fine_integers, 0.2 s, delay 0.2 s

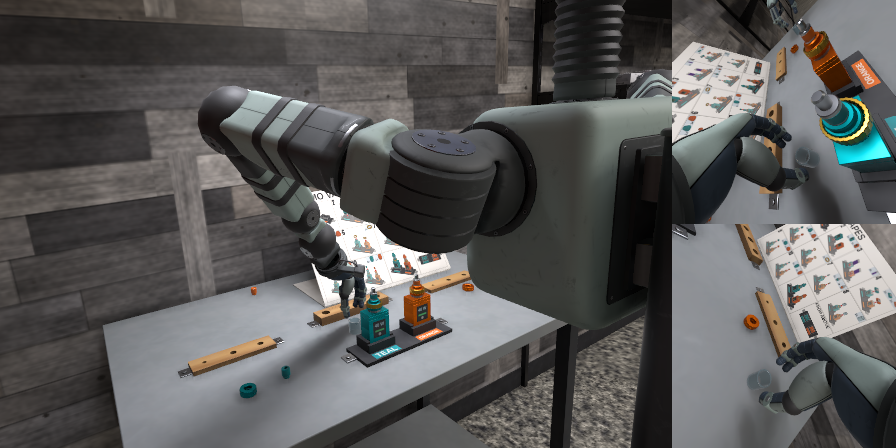R 465 -402 58, 0 0 -100, 86 51 0, 40, tips 13 13 104, 20 65 105, 5 66 105, -8 34 55. L 482 63 60, -1 0 -100, -51 86 1, 40, tips 13 -13 104, 20 -65 105, 5 -66 105, -9 -34 56. Base. Camera -240 497 451, 85 -48 -24, -50 -86 -7
46477,-40209,5850,15563,27233,-1,3988,1284,1308,10448,1984,6549,10534,539,6564,10488,-835,3384,5546,48239,6286,5963,8335,-30206,-53,3989,1276,-1280,10449,1970,-6500,10481,538,-6559,10528,-852,-3392,5594,0,0,0

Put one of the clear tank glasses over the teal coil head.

46617,-39834,4520,15566,27229,-1,4019,1297,1346,10449,1987,6540,10536,541,6571,10483,-858,3385,5599,48313,6037,4572,8334,-30205,-43,3979,1279,-1284,10453,1975,-6507,10479,539,-6616,10551,-851,-3391,5618,12,4,-2
